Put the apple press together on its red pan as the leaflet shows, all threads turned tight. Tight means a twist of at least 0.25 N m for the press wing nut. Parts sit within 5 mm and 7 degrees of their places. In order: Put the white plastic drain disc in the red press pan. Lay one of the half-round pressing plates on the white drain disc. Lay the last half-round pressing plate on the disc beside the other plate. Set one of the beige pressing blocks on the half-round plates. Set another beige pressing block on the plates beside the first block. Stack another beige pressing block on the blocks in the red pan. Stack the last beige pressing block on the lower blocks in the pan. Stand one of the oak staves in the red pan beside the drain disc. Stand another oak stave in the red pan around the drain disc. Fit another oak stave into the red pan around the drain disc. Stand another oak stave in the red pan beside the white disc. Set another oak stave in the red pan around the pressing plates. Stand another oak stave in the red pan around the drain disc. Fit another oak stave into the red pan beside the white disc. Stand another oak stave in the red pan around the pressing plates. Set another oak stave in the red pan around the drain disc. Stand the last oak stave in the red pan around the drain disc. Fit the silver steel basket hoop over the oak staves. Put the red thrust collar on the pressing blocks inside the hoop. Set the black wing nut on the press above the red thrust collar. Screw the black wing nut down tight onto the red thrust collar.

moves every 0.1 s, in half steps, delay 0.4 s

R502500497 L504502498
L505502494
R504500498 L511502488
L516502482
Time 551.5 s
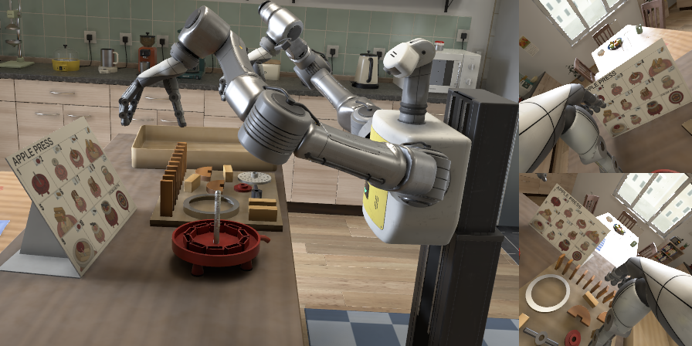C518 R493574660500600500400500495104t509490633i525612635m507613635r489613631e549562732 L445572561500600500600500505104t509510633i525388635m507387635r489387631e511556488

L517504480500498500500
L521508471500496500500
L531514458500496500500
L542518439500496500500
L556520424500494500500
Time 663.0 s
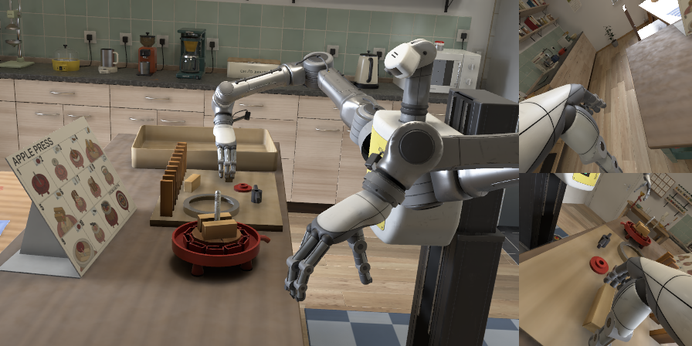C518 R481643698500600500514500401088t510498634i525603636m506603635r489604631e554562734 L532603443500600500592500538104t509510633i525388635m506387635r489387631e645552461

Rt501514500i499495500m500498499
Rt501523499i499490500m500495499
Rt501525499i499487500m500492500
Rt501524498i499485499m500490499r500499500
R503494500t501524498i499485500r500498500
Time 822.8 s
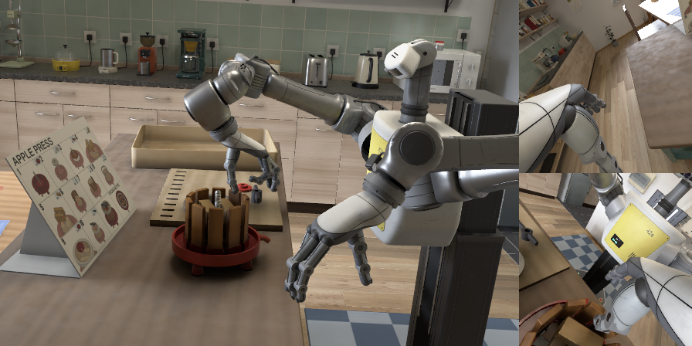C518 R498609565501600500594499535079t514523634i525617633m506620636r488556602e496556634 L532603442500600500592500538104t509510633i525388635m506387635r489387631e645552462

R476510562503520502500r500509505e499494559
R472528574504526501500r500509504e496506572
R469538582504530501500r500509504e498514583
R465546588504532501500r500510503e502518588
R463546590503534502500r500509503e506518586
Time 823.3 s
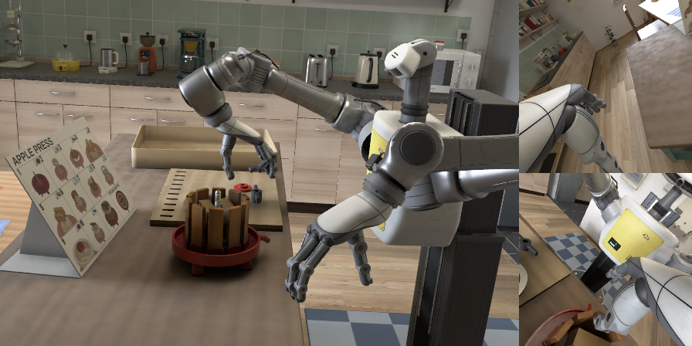C518 R494605575500600501597499523082t514524635i525621632m506623635r488569611e496553645 L532603442500600500592500538104t509510633i525388635m506387635r489387631e645552462

R463546590504534501500r500507503e510520584
R465546591504534501500r500505503e512524581
R463548590504534501500r500504503e516522576
R463548590504534501500r500503502e516520566
R463546587504534501500r500503502e518520563
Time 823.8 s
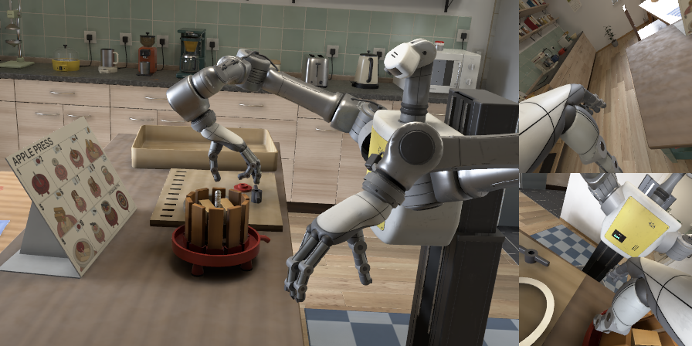C518 R484616597500600504600500494082t514523634i525621632m506623635r488584617e497557668 L532603443500600500592500538104t509510633i525388635m506387635r489387631e646552462

R464544585504532501500r500503502e517520555
R468540576504526501500r500503502
R475534564504520501500r500503502
R482532544503512500500r500503502
R489530529502506501500r500503502
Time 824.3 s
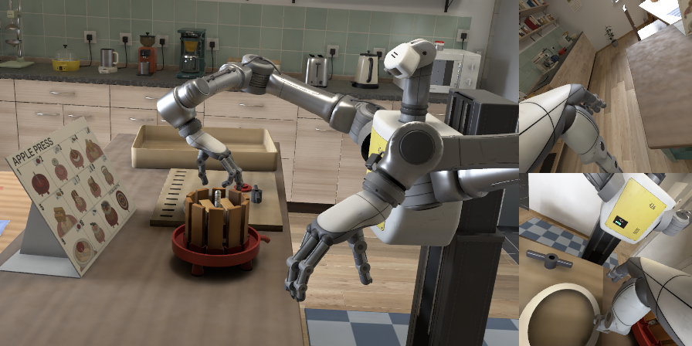C518 R475626618502600507595500467082t514523634i525621632m506623635r488589621e501562684 L532603443500600500592500538104t509510633i525388635m506387635r489387631e646552462

R496528512502502501500r500504502
R500520503r500504502
R504512498r500504502
Rr500504501
Rr500504501
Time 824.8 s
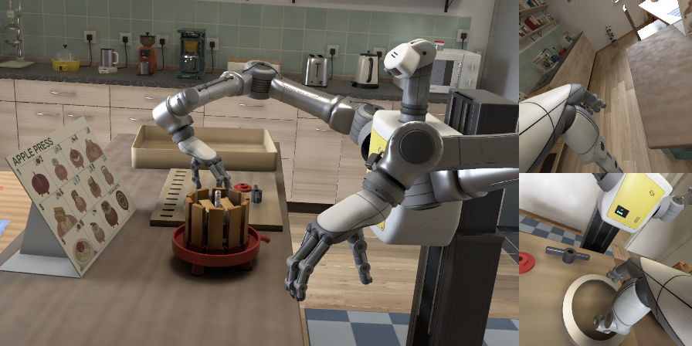C518 R469636632503600509589501455082t514523634i525621632m506623635r488595625e504568693 L532603443500600500592500538104t509510633i525388635m506387635r489387631e646552462

Rr500504501
Rr500503501
Rr500504501
R502500497r500504501
Rr500504501
R502500497r500504501
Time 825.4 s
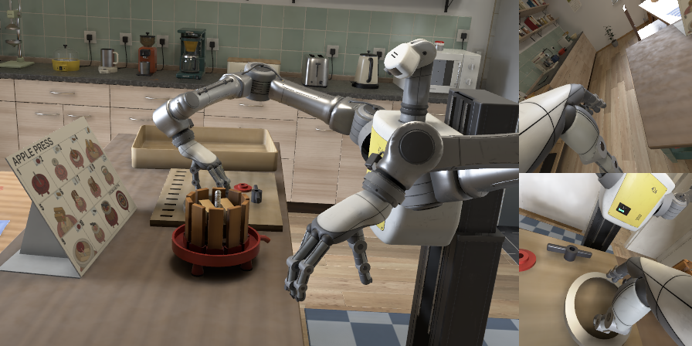C518 R470637632503600509589501455082t514524634i525621632m506623635r488604628e504568693 L532603443500600500592500538104t509510633i525388635m506387635r489387631e646552462

Rr500504501
Rr500504500
Rr500504500
R501504498r500504500
R501512498r500504500e496500492
R501522498r500504500e494502491
R502528497r500504500
R502532497r500504500
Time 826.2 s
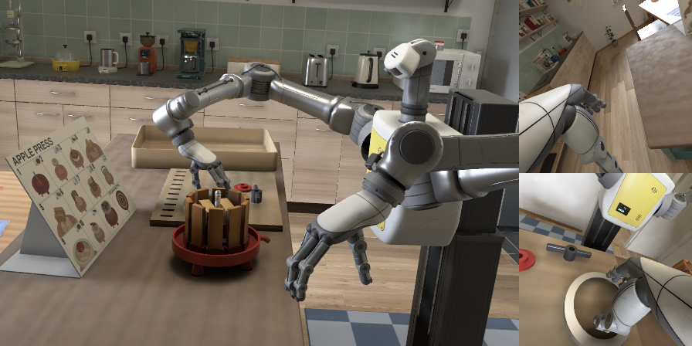C518 R470637631503600509589501455082t514524634i525621632m506623635r487614629e504568693 L532603443500600500592500538104t509510633i525388635m506387635r489387631e646552462

R503532500
R503528500
R503522500
R501514498
hold
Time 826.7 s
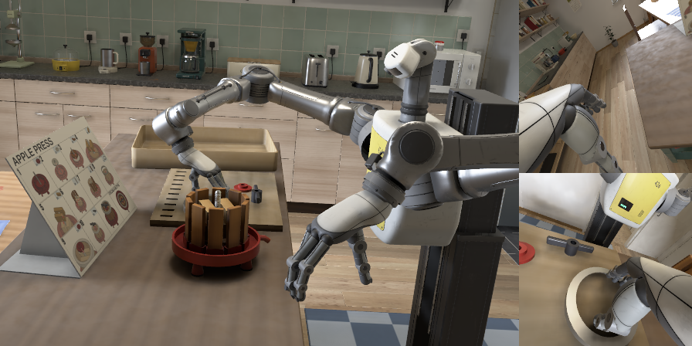C518 R469644631503600509589501455082t514524634i525621632m506623635r487621629e502571692 L532603443500600500592500538104t509510633i525388635m506387635r489387631e646552462

Rm500499500
Rm499499500
Rm499498500
Rt497483499i501506497m499513495r499511495
Rt497483501
Rt497483501m500513495
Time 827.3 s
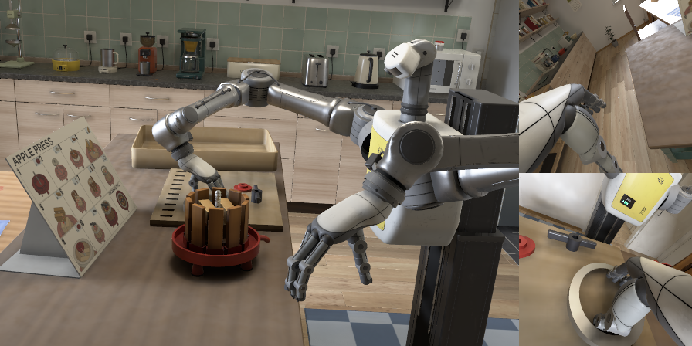C518 R469647631504600509589501455082t514524634i525621632m507623634r487621629e502573692 L532603443500600500592500538104t509510633i525388635m506387635r489387631e646552462

Rt497483501i500505497m500513494r498512493
Rt496476499i500505497m500513494r497512493
Rt495467496i500505497r496512493
Ri501505497m501513494r495512493
Ri501505497
Rt495467495i501505497m502513494r494512494
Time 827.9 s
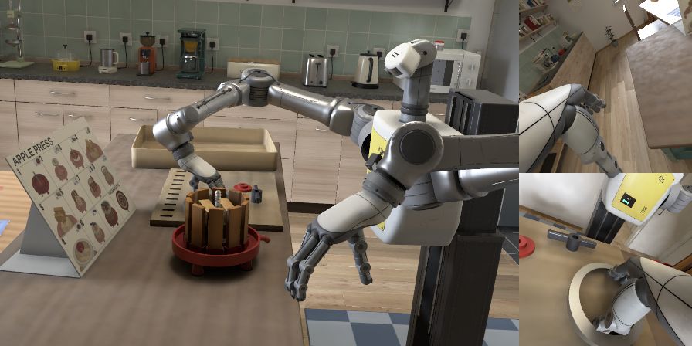C518 R469647631502600510589502455090t513521636i526625629m506629632r487626627e502573692 L532603443500600500592500538104t509510633i525388635m506387635r489387631e645552462

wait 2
R501494498
R503480500
R510458497498502499500t495467495m501509497r499509495
R522440494498506499500m501512495r498512493e512462507
R546432485498510499500t495467494i501505497m502513494r498512494e521454515
R566436474500514500500t495467494i500505497m501513494r497512494e526454522
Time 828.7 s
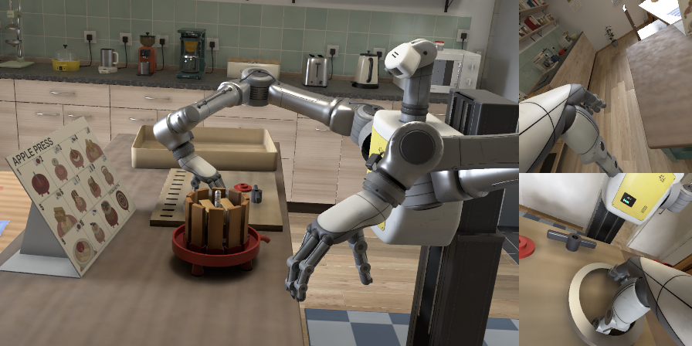C518 R469646631502600510589502455091t513519637i526626629m506627633r487625628e502572692 L532603443500600500592500538104t509510633i525388635m506387635r489387631e645552462

R577448467501518498500r495512494e526460522
R577454460500518497500r494512494e524462515
R573448452498518499500
R567438443498520499500
R556432432498520499500
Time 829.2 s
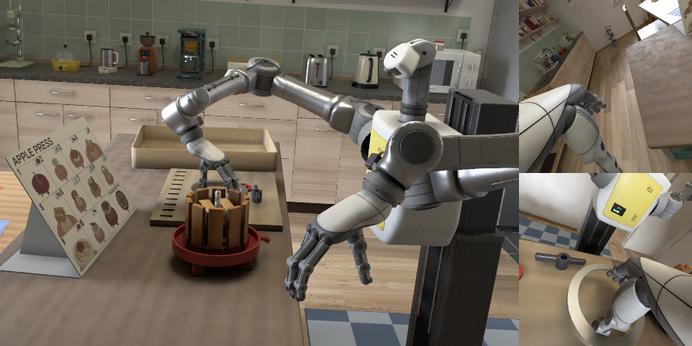C518 R479632628503600509585502448092t513516637i526623630m507625634r488623628e509562698 L532603443500600500592500538104t509510633i525388635m506387635r489387631e646552462

R546432422498520499500e500456470
R529434414498520499500e493454455
R515436409498520499500e488458446
R499438404498520499500e481468439
R486440405498520499500e472488437
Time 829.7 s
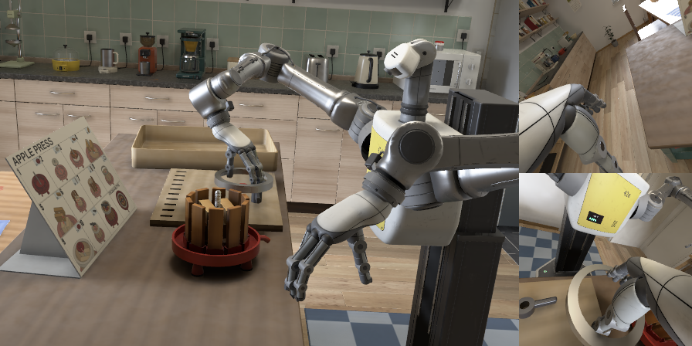C518 R496617614505600508575502434092t512515637i525623631m506624634r487622629e512551697 L532603443500600500592500538104t509510633i525388635m506387635r489387631e645552462

R475446407498520499500e470498433
R466452408497522500500e466510432
R461466411497520500500
R459484417497518500500
R456510425499516502500
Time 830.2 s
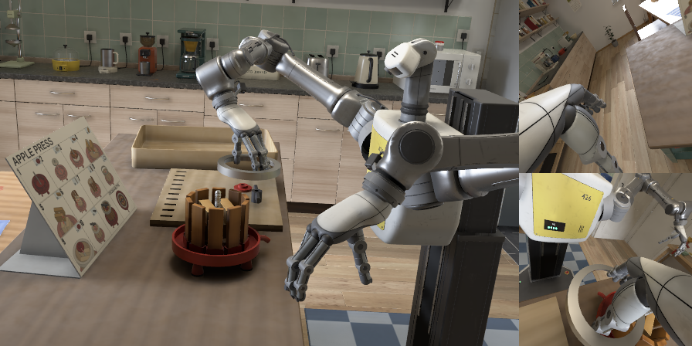C518 R496601591507599508562502422092t512515637i525623631m506624634r487622629e508544682 L532603443500600500592500538104t509510633i525388635m506387635r489387631e645552462

R459530435499516502500
R468542452499512502500e482518454
R480544470499508502500e487516470
R492536484e491514486
R496528495e492514494
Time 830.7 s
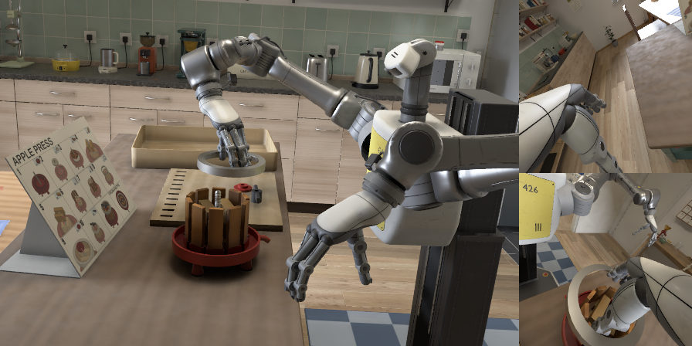C518 R485597570508599506549501413092t512515637i525623631m506624634r487622629e501547665 L532603443500600500592500538104t509510633i525388635m506387635r489387631e645552462

R501524498e494512498
R503524500e496512499
R503516500e498506499
hold
R502498501499500502500
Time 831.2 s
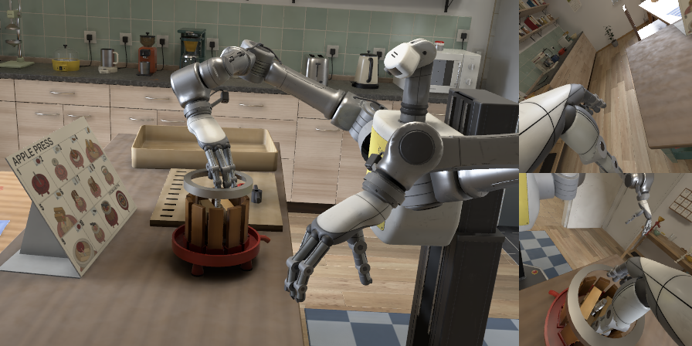C518 R481606564508599506545501410092t512515637i525623631m506624634r487622629e498550661 L532603443500600500592500538104t509510633i525388635m506387635r489387631e646552462

hold
R503500500
R504500498498504499500
R504502498500508497500
R503504500
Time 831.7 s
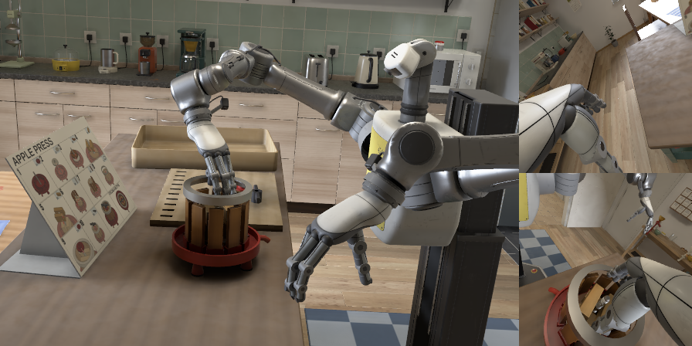C518 R481609564508600505545501411092t512515637i525623631m506624634r487622629e498551661 L532603443500600500592500538104t509510633i525388635m506387635r489387631e646552462

R503508500
R503512500
R503516500
R503516500
R503514500
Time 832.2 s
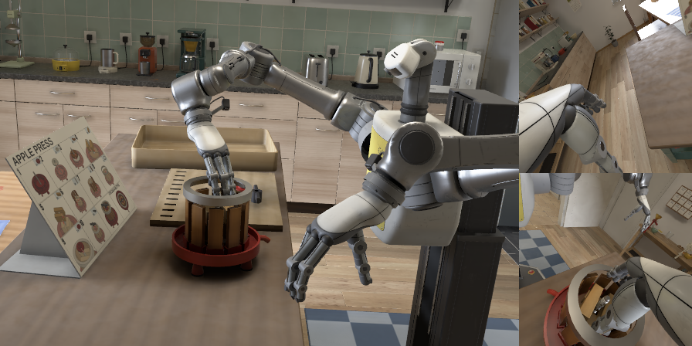C518 R481609564509599505541501409092t512515637i525623631m506624634r487622629e498551662 L532603443500600500592500538104t509510633i525388635m506387635r489387631e646552462

hold
hold
Rt495467493i501505497m501513495r499513494
Ri502505497
Rt497482497m501512495r499511495
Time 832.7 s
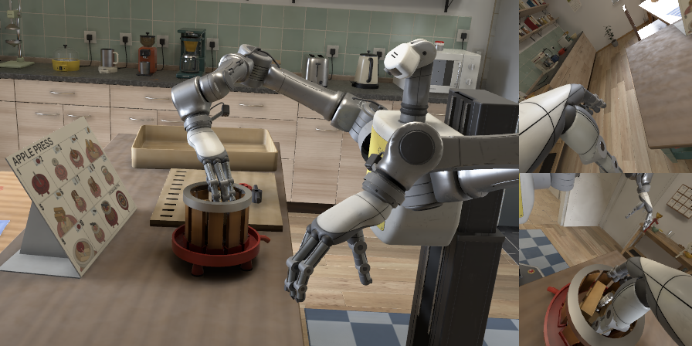C518 R481613564509599505541500409092t512515637i525623631m506624634r487622628e497553662 L532603443500600500592500538104t509510633i525388635m506387635r489387631e646552462

Rt499494497
Rm499512495r498512495
Ri500503498m498510496r497510495
R503500500t498490499i499500500m498504499r498505497
Rt498490498m498499501r499501499
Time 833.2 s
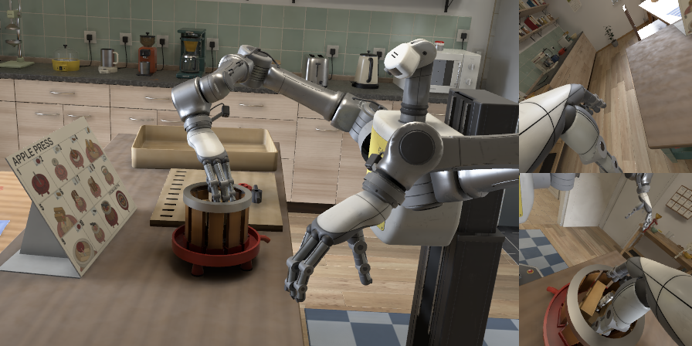C518 R481613564509599504541500409092t513516637i526623631m507625634r488622628e497553662 L532603443500600500592500538104t509510633i525388635m506387635r489387631e646552462

Rt499491498i499500500m499495503r500498501
hold
Rt499495499m502497500r502498501
Rt500499499m503499499r502499501
R502504501t500502498r502500501
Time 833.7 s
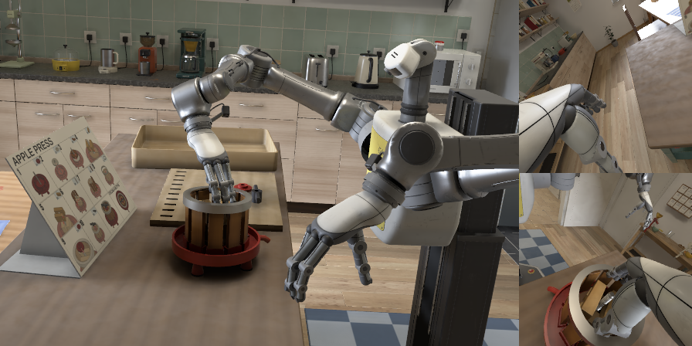C518 R482613564509599505541501409090t513518633i526621631m505627633r486625627e497553662 L532603443500600500592500538104t509510633i525388635m506387635r489387631e646552462

Rt501504498m500501499r502501500
Rm499501500r501500499
Rr499499499
Rr497499499
Rm499500500r496498500
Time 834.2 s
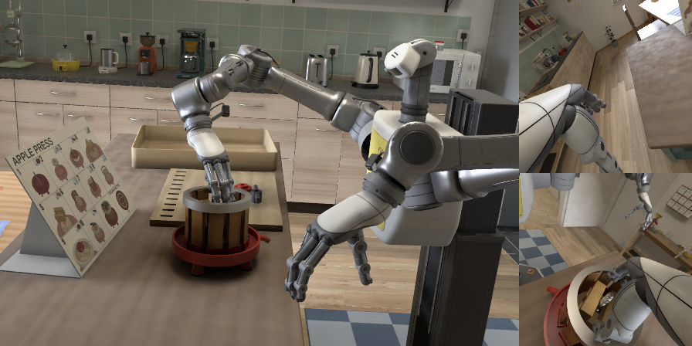C518 R481613564509599504541500409090t513516631i525621632m508623634r489624629e497553662 L532603443500600500592500538104t509510633i525388635m506387635r489387631e645552462

Rr497498501
R503502500r498498502
Rr501495504
Rr503495503
Rr504495503
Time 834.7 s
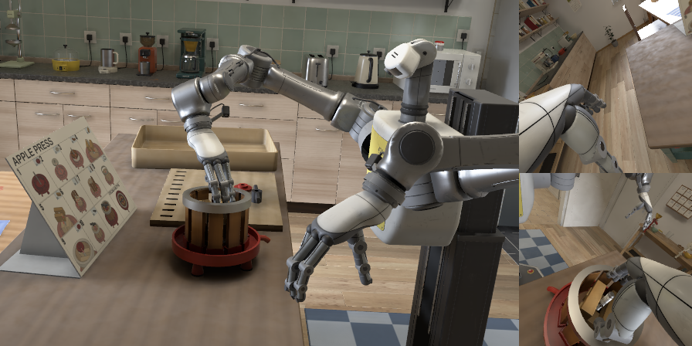C518 R482613564509599504541500409088t514518630i525621632m506624634r486623627e497553662 L532603443500600500592500538104t509510633i525388635m506387635r489387631e645552462

Rr503497501
Rr502499500
Rt499497504i500490504m501487501r499467501
Rt500500504i500486504m501483501r499428476
Rt501505503i501486503m500483501r500427441
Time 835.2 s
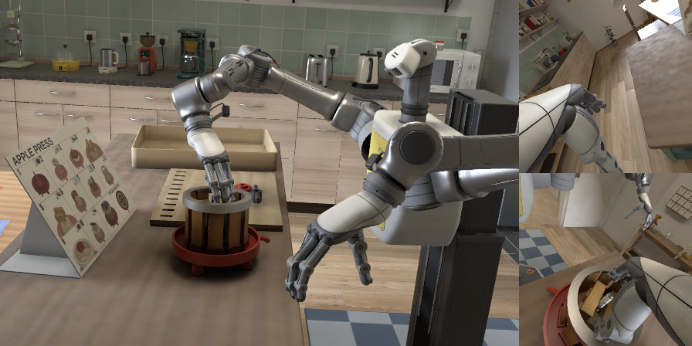C518 R481613564509600504541500409088t514518630i525621632m506624634r489621630e497553663 L532603443500600500592500538104t509510633i525388635m506387635r489387631e645552462

Rt501507501i501489500m500488500
Ri500490499m500489500
Rt500499500i500490499m500489500
Rt500499500i500490500m500489500r500500499
Rt500501500i500490500m500490500
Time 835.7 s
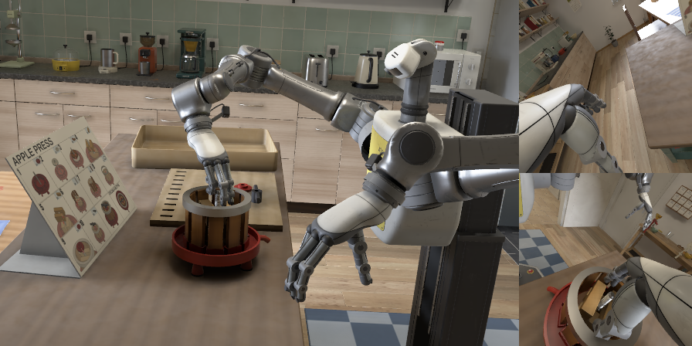C518 R482614564509599504541500409069t514520634i526605636m507606635r487543586e497553662 L532603443500600500592500538104t509510633i525388635m506387635r489387631e645552462

Rt500501500i500490500m500490500
Rt500501500i500490500m500490500
Rt500503499i500499500m500499500
Rt501514498i499495500m500496499r500500497
Rt502524494i499491498m500491497
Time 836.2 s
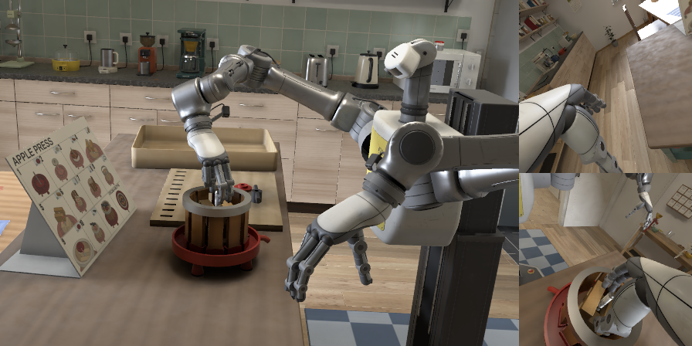C518 R482613564509599505541501409050t514522634i526588635m507588635r489544571e497553662 L532603443500600500592500538104t509510633i525388635m506387635r489387631e646552462

Rt502525493i499487498m500487497r500500497
R502500501t498487502i501501501m500497501r500500502
R502492501m500498501r500500503
R502486504m500498501
R502478504
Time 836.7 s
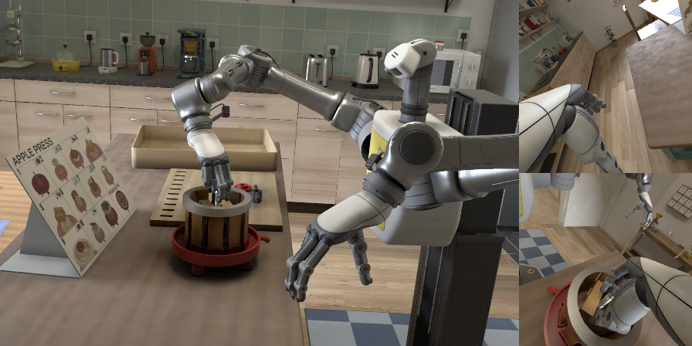C518 R482613564509599505541500409021t517540630i525575634m507581634r489544569e497553662 L532603442500600500592500538104t509510633i525388635m506387635r489387631e646552462

R503474502m500496500e505486496
R502478501m500494499e505486494
R502484501m500494498
hold
Rm500499499
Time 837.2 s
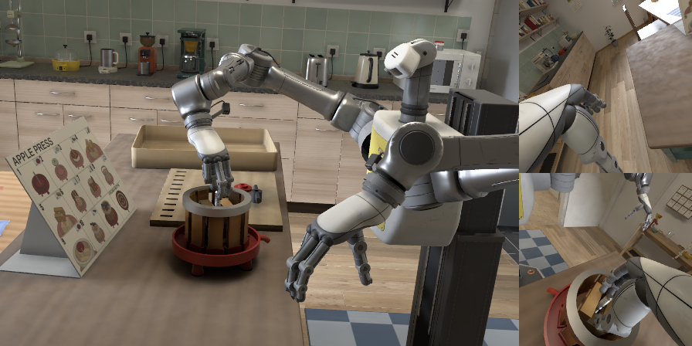C518 R482610564509599505541500409041t514523634i526578636m507582637r489544571e498551662 L532603443500600500592500538104t509510633i525388635m506387635r489387631e645552462

Rm500502500
hold
hold
hold
R503502502
